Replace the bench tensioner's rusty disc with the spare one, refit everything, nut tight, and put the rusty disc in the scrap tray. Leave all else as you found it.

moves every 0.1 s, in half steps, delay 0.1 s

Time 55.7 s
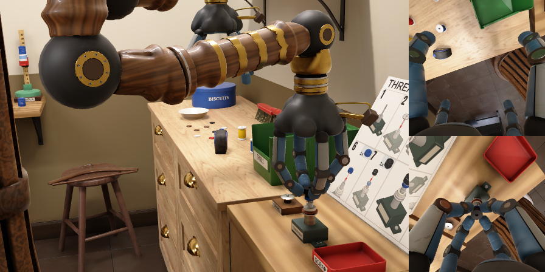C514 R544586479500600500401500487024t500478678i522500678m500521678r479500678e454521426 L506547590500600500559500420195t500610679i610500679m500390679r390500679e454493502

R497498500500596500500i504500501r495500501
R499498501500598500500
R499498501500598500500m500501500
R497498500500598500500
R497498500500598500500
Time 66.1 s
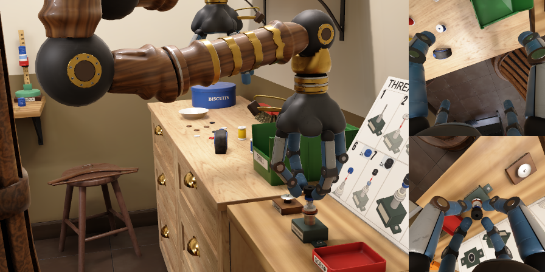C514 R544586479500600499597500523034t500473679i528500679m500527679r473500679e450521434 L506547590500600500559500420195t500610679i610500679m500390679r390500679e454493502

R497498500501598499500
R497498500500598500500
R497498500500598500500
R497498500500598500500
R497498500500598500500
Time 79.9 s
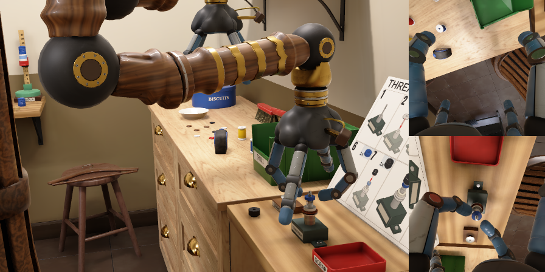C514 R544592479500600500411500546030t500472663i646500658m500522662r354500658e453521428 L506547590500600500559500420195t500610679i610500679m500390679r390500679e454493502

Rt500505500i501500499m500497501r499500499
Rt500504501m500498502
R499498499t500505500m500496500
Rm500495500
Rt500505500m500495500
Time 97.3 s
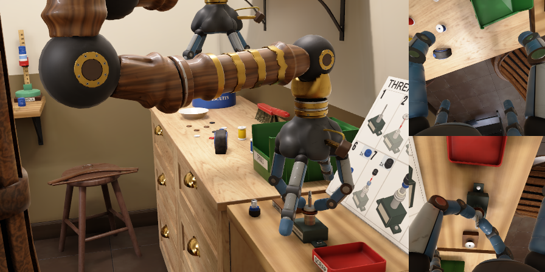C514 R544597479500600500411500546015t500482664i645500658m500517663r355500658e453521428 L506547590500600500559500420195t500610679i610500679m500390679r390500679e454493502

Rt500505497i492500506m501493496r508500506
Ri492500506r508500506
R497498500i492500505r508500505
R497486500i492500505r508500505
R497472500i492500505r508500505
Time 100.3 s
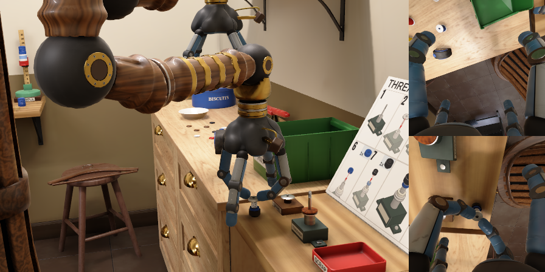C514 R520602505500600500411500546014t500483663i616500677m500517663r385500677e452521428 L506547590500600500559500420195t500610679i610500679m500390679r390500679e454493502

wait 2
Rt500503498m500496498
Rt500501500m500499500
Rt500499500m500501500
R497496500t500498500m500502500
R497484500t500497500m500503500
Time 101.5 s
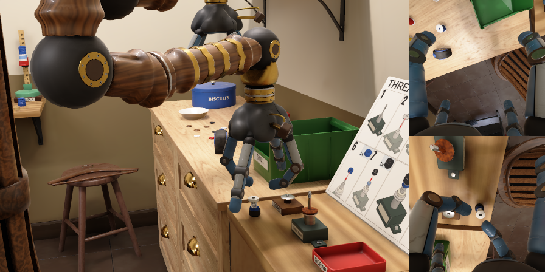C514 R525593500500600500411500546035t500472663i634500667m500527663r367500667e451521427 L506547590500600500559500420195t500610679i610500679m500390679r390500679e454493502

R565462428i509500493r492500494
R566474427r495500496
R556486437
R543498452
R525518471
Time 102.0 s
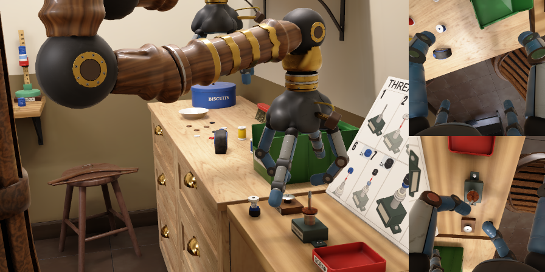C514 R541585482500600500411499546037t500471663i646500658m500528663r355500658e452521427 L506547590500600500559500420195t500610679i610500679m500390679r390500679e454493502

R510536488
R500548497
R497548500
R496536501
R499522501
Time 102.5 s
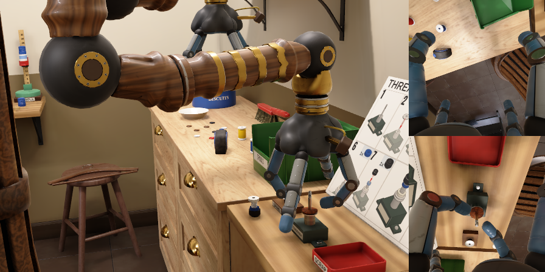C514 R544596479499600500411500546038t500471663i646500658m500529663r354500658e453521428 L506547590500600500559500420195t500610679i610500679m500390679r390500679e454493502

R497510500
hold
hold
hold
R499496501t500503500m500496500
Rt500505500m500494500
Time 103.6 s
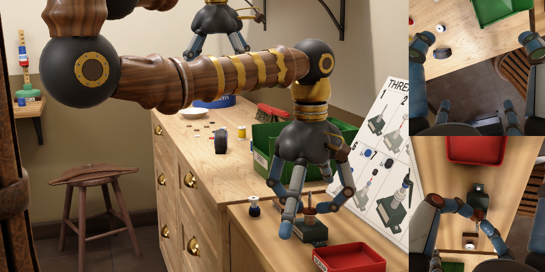C514 R544598479500600500411500546022t500479663i646500658m500521664r354500658e453521428 L506547590500600500559500420195t500610679i610500679m500390679r390500679e454493502

Rt500502497i499500501m499495496r502500501
Rt500505495i495500504m499491492r507500506
R497496500t500508494i491500507m500488492r508500506
R497482500i492500507r508500506
R497468500t500509494i492500506r508500506
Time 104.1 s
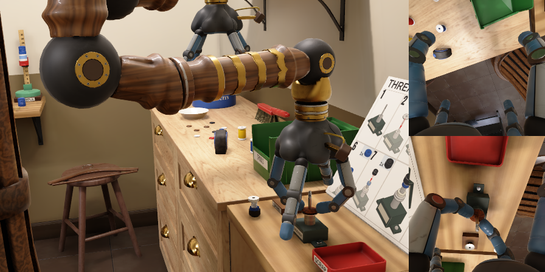C514 R544598479500600500411500546022t500478663i641500662m500520663r360500662e453521428 L506547590500600500559500420195t500610679i610500679m500390679r390500679e454493502

R497458500i492500506m499488492r508500505
R497454500i492500506r508500505
R496456501500496500500i492500505r508500505
R490462504500492500500r508500505
R471480516500484500500i498500501r508500505
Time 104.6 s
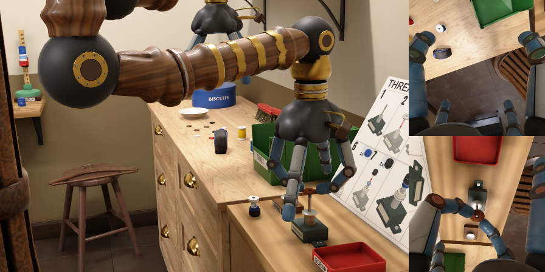C514 R544588479500600500411500545022t500479663i630500671m501520663r372500670e453521428 L506547590500600500559500420195t500610679i610500679m500390679r390500679e454493502

R450498528500474500500i496500502r509500504
R435510536500468500500i495500502r508500504
R429520539500466500500
R432542536500464500500i496500502
R442562532501464501500i495500502
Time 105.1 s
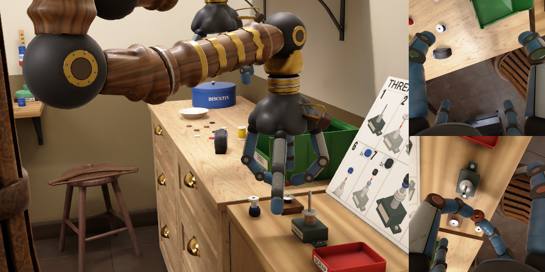C514 R531588487501600500402501522022t500479663i621500674m501520663r383500676e449520422 L506547590500600500559500420195t500610679i610500679m500390679r390500679e454493502

R454570527501468501500
R463568521500474500500
R478550512500486500500
R490530504
R496512501501498499500
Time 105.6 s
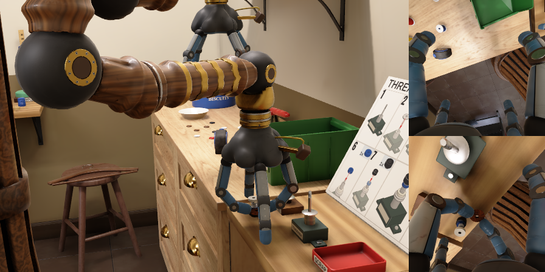C514 R520605493500600499400500496022t500479663i616500677m501520663r384500677e448519420 L506547590500600500559500420195t500610679i610500679m500390679r390500679e454493502

hold
hold
Ri503500498r497500498
Ri504500497m499490494
Ri505500497r496500497
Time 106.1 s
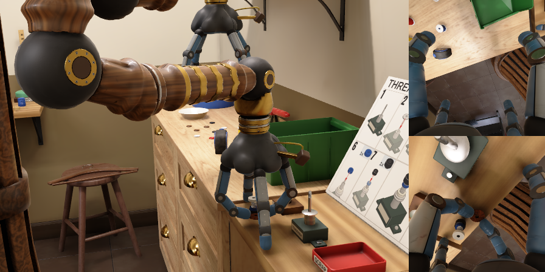C514 R520607494500600500400500495022t500479663i617500676m501520663r383500676e448519419 L506547590500600500559500420195t500610679i610500679m500390679r390500679e454493502

Ri507500496r495500497
Ri507500496m499490493r494500497
Rt500507495i507500496r493500496
Ri506500496m499491494r494500496
Ri506500496r495500497
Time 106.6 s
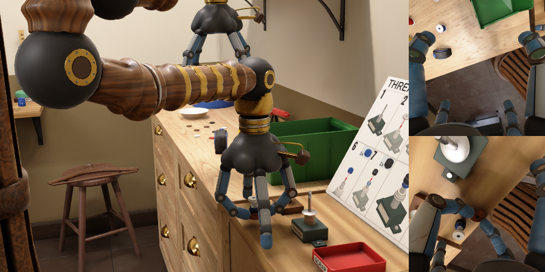C514 R520607494500600500400500495021t500480663i627500670m501521664r374500671e448519419 L506547590500600500559500420195t500610679i610500679m500390679r390500679e454493502

hold
hold
R497510500
R497520500
R499518501
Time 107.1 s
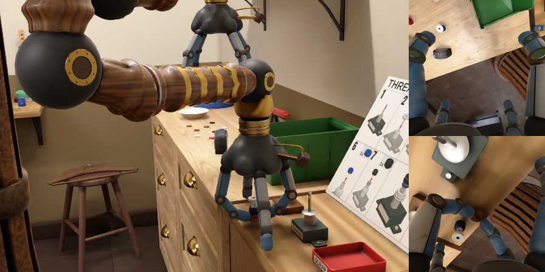C514 R520609493500600500400500495021t500480662i631500667m501521664r371500669e448519419 L506547590500600500559500420195t500610679i610500679m500390679r390500679e454493502

R499512501
hold
Ri506500496r497500497
Ri507500495
Ri507500495
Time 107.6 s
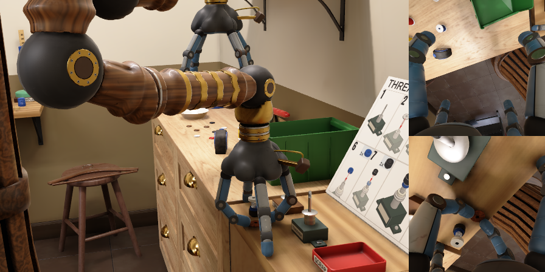C514 R520611494500600500400500495021t500480662i634500665m501521664r369500668e449519420 L506547590500600500559500420195t500610679i610500679m500390679r390500679e454493502

Rt500505496i503500498m499493495r497500498
Rt500502499i498500501m500498499r500500501
Rt500499500i496500503m500501500r502500502
Rt500498500
Rt500497500m500502500r502500501
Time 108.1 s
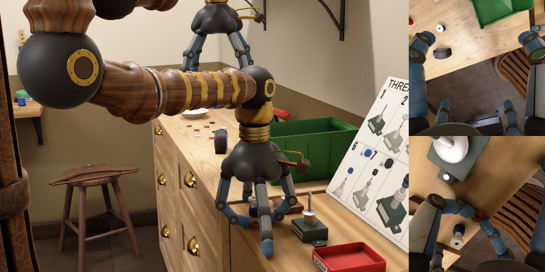C514 R520611494500600500400500495022t500479662i636500664m501521664r368500667e449519420 L506547590500600500559500420195t500610679i610500679m500390679r390500679e454493502

R497484500500502500500t500496500i501500500m500505500r498500499
R497466500500504500500t500493500i505500497m500508499r492500495
R500448503500508500500i508500495m499506499r489500493
R503438506500510500500i508500495r489500493
R515448519500516500500
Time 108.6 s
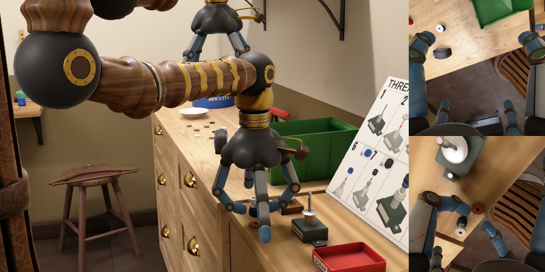C514 R520601494500600500400500500038t500471662i643500660m500528663r358500661e448519419 L506547590500600500559500420195t500610679i610500679m500390679r390500679e454493502

R530468532500524500500i502500498r496500497
R541486544499528501500i501500499
R545496548499532501500r499500499
R547498550500534500500
R545498548501532499500
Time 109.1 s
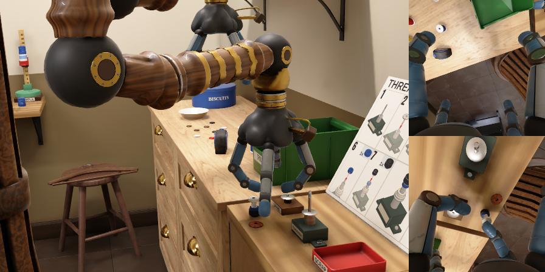C514 R530597504500600500403500525038t500471662i646500657m500529663r355500658e454521430 L506547590500600500559500420195t500610679i610500679m500390679r390500679e454493502

R540506542501528499500
R531514534500524500500
R518518519499516499500
R505516509500508497500
R499510501
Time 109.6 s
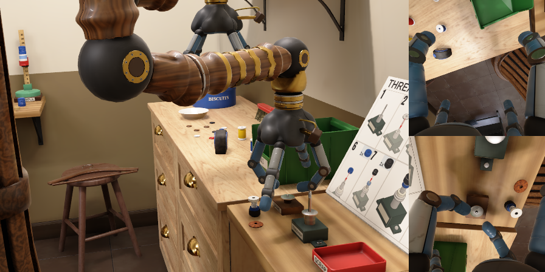C514 R539600513500600499411500545038t500471662i646500657m500529663r354500658e463522442 L506547590500600500559500420195t500610679i610500679m500390679r390500679e453493501

hold
R497498500500500500500
hold
R499500501
R497508500
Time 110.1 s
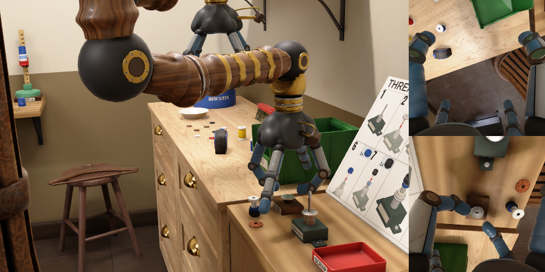C514 R539601513500600500411500546038t500471662i646500657m500529663r354500658e463522442 L506547590500600500559500420195t500610679i610500679m500390679r390500679e453493501

R496512501
R496514501
R499512501
R497506500
hold
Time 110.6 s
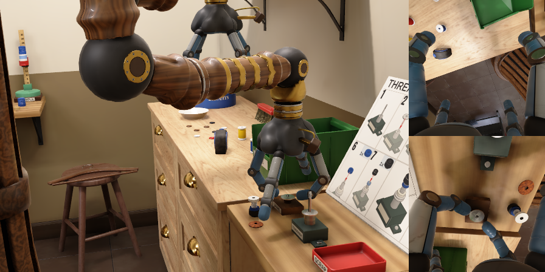C514 R539605513500600500411500546038t500471662i646500657m500529663r354500658e463522442 L506547590500600500559500420195t500610679i610500679m500390679r390500679e454493501

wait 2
Rt500505501m500495500
hold
Rt500505500m500495500
Rt500505500m500494500
Rt500505500m500495500
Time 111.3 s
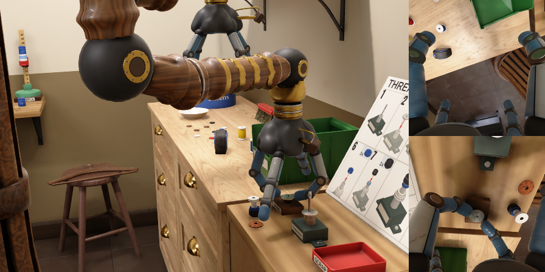C514 R539605513500600500411500546029t500476663i646500657m500524663r354500658e463522442 L506547590500600500559500420195t500610679i610500679m500390679r390500679e454493501

Rt500505500m500494500
Rt500501499m500499499
Rt500503497i498500502m500495496r502500502
Ri494500505m500495496r505500504
Rt500504498m500494497r505500505
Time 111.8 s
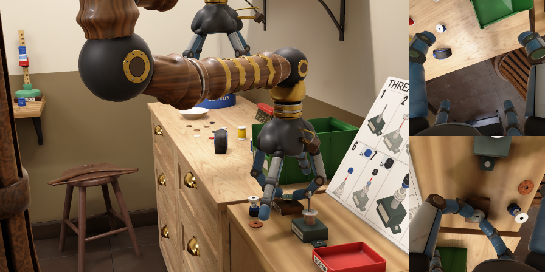C514 R539605513500600500411500546021t500479663i646500658m500520663r354500658e463522442 L506547590500600500559500420195t500610679i610500679m500390679r390500679e454493501

Rt500504498i495500504r505500504
Ri494500504r505500504
Ri494500505
Ri495500504r504500503
hold
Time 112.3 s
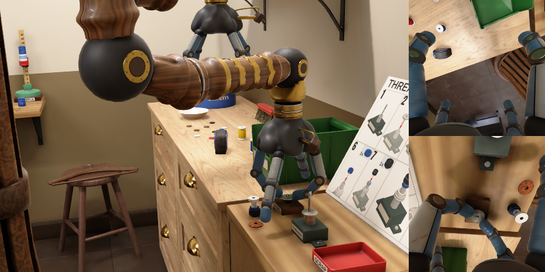C514 R539605513500600500411500546021t500479663i636500665m500520663r362500665e463522442 L506547590500600500559500420195t500610679i610500679m500390679r390500679e454493501

Rr503500502
R497490500
R497476500
R499462490
R502454470
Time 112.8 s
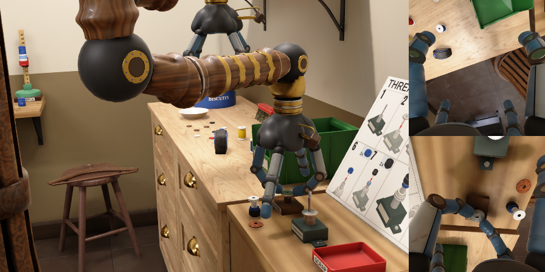C514 R539601513500600500411500546021t500480663i634500667m500520664r366500667e463522442 L506547590500600500559500420195t500610679i610500679m500390679r390500679e454493501

R506448448
R509440431
R510446417
R513460408
R511476410
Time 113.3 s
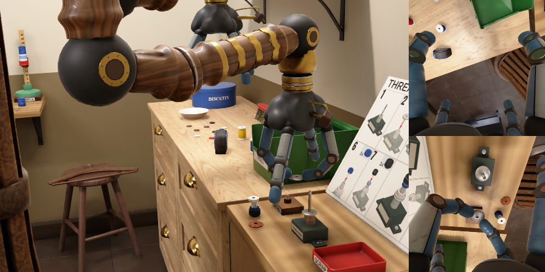C514 R541587495500600500411500545021t500480663i634500667m500520664r366500667e458522434 L506547590500600500559500420195t500610679i610500679m500390679r390500679e454493501

R510488422
R507498444
R504508469
R499510487
hold
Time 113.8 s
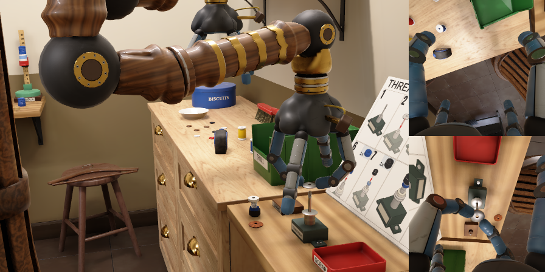C514 R544587479500600500411500546021t500480663i634500667m500520664r366500667e453521429 L506547590500600500559500420195t500610679i610500679m500390679r390500679e454493502

hold
hold
R499500501
R500504500
R499506501
R499506501
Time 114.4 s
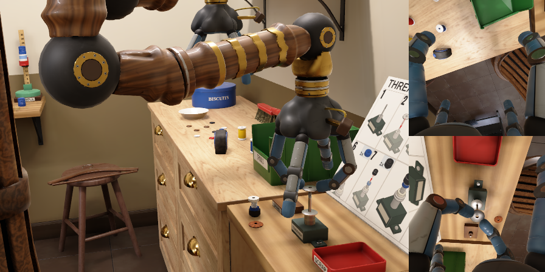C514 R544588479500600500411500546021t500480663i634500667m500520664r366500667e453521429 L506547590500600500559500420195t500610679i610500679m500390679r390500679e454493502

R497506500
R497506500
hold
hold
hold
R497510500
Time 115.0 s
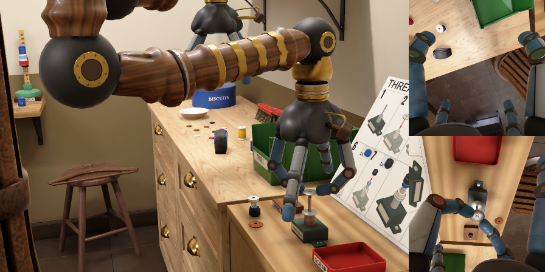C514 R544589479500600500411500546021t500480663i634500667m500520664r366500667e453521429 L506547590500600500559500420195t500610679i610500679m500390679r390500679e454493502

R497524500
R497532500
R497536500
R497536500
R499516501
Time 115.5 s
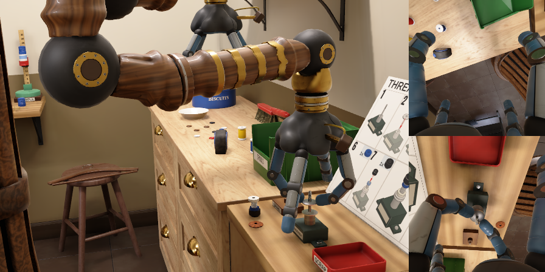C514 R544597479500600500411500546021t500480663i634500667m500520664r366500667e453521429 L506547590500600500559500420195t500610679i610500679m500390679r390500679e454493502

R497506500
Ri499500500m501493495r501500501
hold
hold
Rt500503498m500495497
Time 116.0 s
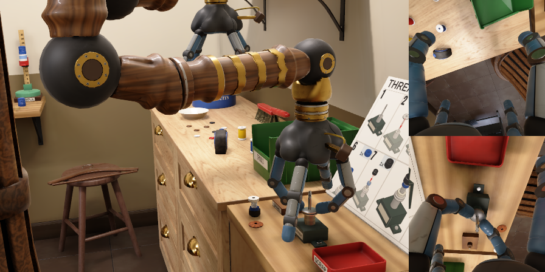C514 R544598479500600500411500546021t500480663i633500667m500520663r366500667e453521429 L506547590500600500559500420195t500610679i610500679m500390679r390500679e454493502

Rt500501499m500498499
Rt500499500m500501500r499500499
R497496500t500498500m500502500
R497484500t500497500m500503500
R499470501t500497500m500503500
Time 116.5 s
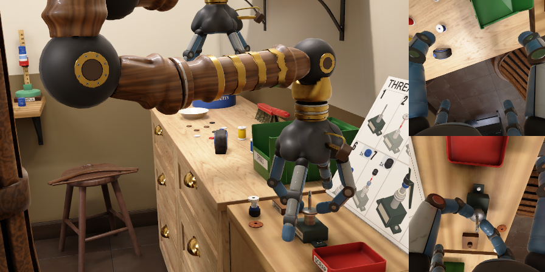C514 R544598479500600500411500546024t500478663i633500667m500521663r366500667e453521429 L506547590500600500559500420195t500610679i610500679m500390679r390500679e454493502

R499460501t500496500i506500496m500505500r494500496
R497454500i509500494r492500494
R496456501i510500493r492500493
R493462507i506500495m500501500r495500495
R479478522i503500497r495500496
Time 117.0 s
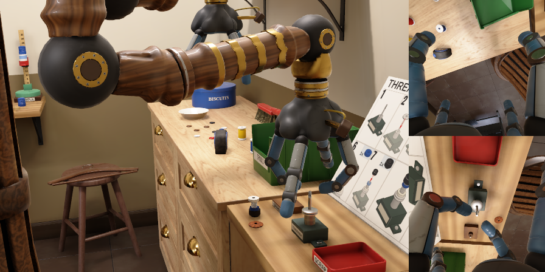C514 R544587479500600500411500546033t500474663i643500660m500527663r360500663e453521428 L506547590500600500559500420195t500610679i610500679m500390679r390500679e454493502

R463494537i503500497r495500496
R444506555i505500496
R433516569r496500496
R430528571i503500497
R434536567
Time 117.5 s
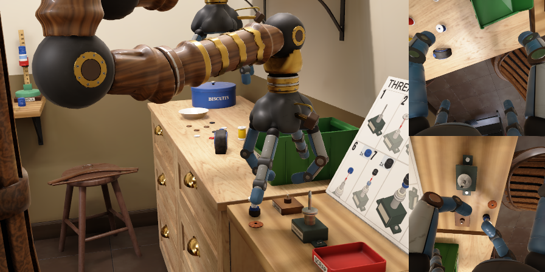C514 R531588493500600499411500546033t500474663i646500658m500527663r356500659e451521427 L506547590500600500559500420195t500610679i610500679m500390679r390500679e454493502

R443538559
R455538548
R472532529
R488524511
R496512501
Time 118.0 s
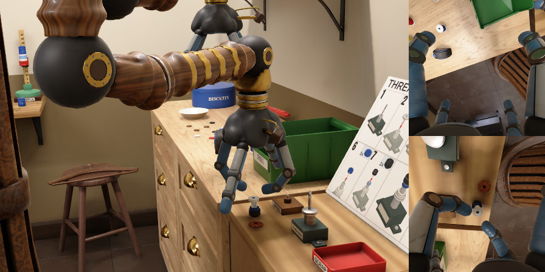C514 R520598506500600499411500546033t500474663i646500657m500527663r354500657e451521428 L506547590500600500559500420195t500610679i610500679m500390679r390500679e454493502

hold
hold
hold
R497506500
R496510498
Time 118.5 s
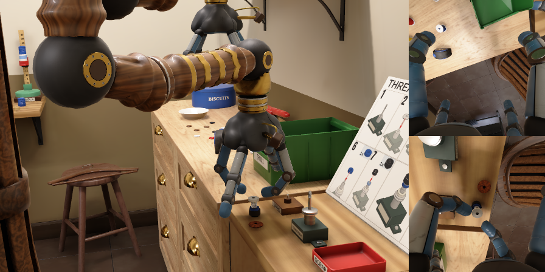C514 R520599506500600500411500546033t500474663i646500657m500527663r354500657e451521428 L506547590500600500559500420195t500610679i610500679m500390679r390500679e454493501

R496510498
R497508500
R497506500
hold
hold
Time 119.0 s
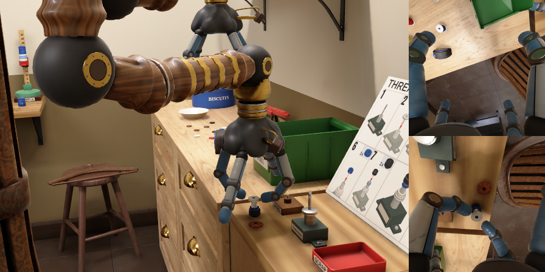C514 R520602505500600500411500546033t500474663i646500657m500527663r354500657e451521428 L506547590500600500559500420195t500610679i610500679m500390679r390500679e454493502

hold
R499496501t500506499m500494499
hold
Rt500505500
Rt500504500m500495500
Rt500504500m500495500
Rt500505500m500495500
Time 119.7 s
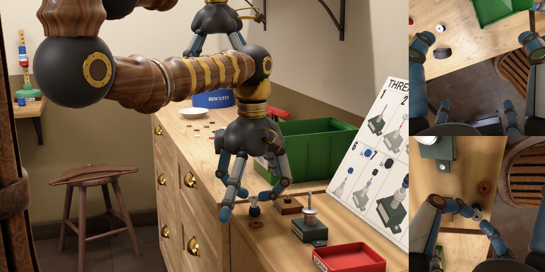C514 R520602505500600500411500546021t500480663i646500657m500521663r354500657e451521428 L506547590500600500559500420195t500610679i610500679m500390679r390500679e454493502

Rt500505500m500495500
Rt500501500m500499500
Rt500502498i498500502m500496497r502500502
Rt500503496i493500506m500493494r507500506
Rr508500506
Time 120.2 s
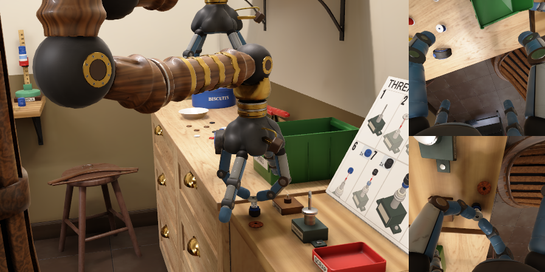C514 R520602505500600500411500546014t500483663i646500658m500517664r354500658e451521428 L506547590500600500559500420195t500610679i610500679m500390679r390500679e454493502

R499496501t500505497i492500506r508500506
R499482501i492500506m500493496r508500506
R500468497i492500506r508500505
R512462483i492500505r508500505
R526460470i492500505r508500505
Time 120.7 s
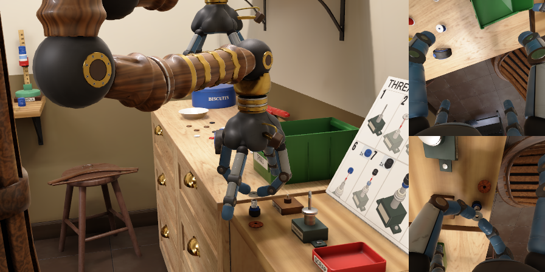C514 R520598505500600500411500546014t500483663i634500667m500517663r366500667e451521427 L506547590500600500559500420195t500610679i610500679m500390679r390500679e454493502

R543454452i492500505r508500505
R554450438i492500505r508500504
R562460431i491500505r508500504
R565472428r507500504
R559484437
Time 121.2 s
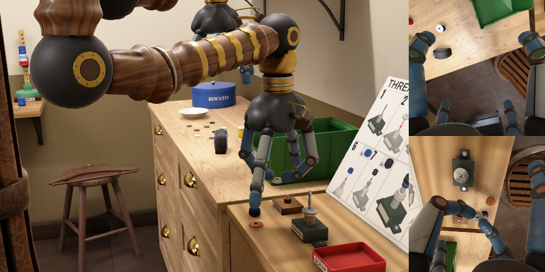C514 R533587491500600500411500545014t500484663i622500674m500517663r379500674e451521427 L506547590500600500559500420195t500610679i610500679m500390679r390500679e454493502

R545492449i497500501r504500502
R528504468
R512510483i497500501
R502506496
hold
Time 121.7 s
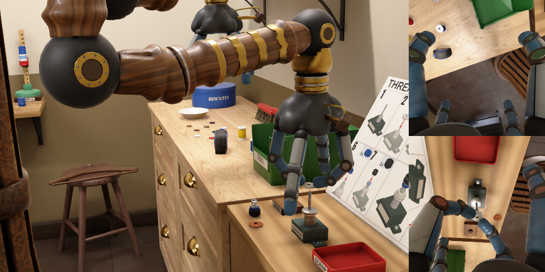C514 R544586479499600500411499545014t500484663i616500677m500517663r385500677e453521428 L506547590500600500559500420195t500610679i610500679m500390679r390500679e454493502

hold
R499502501
R499506501
R497506500
R497506500
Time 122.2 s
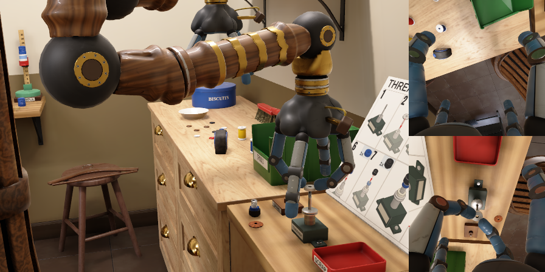C514 R544587479500600500411500546014t500484663i616500677m500517663r385500677e453521429 L506547590500600500559500420195t500610679i610500679m500390679r390500679e454493502

R497506500
R497506500
hold
hold
hold
